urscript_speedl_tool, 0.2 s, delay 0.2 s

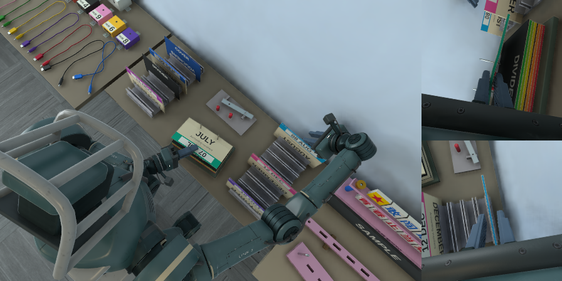R 376 875 316, -29 86 43, 69 -13 72, 20. L -20 964 298, 90 10 43, -6 99 -10, 10. Base. Camera 1807, 4 95 32, 100 -4 0

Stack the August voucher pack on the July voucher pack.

speedl(in_tool([-0.063, -0.017, 0.108, 0.00, 0.00, 0.00]), a=5) # right
rq_move(208) # right
speedl(in_tool([-0.001, 0.003, -0.001, 0.00, 0.00, 0.00]), a=5) # left
rq_move(209) # left
set_base([0.000, 0.000, 0.00])
